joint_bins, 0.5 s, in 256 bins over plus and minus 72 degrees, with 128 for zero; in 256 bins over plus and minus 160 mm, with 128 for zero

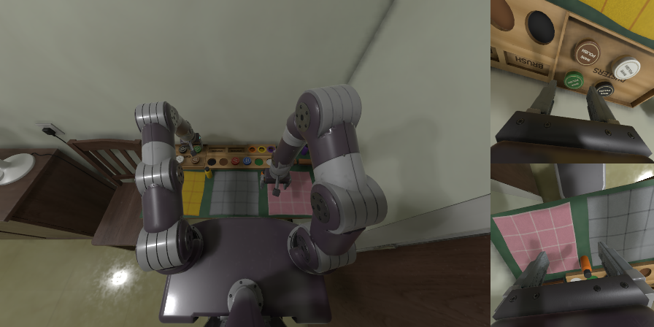R joints -13 19 29 122 0 9 13, 326 -127 152, 0 0 -100, 0 100 0, 94. L joints 10 68 -9 90 3 14 -4, 594 284 96, 30 4 -95, -16 99 -1, 58. Torso joints 784. Base. Head 0 58. Camera 12 1 845, 53 0 -85, 0 -100 0

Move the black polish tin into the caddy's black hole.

128 128 128 128 128 128 128 255 142 144 124 98 129 148 123 158 128 128 128 128 128 128
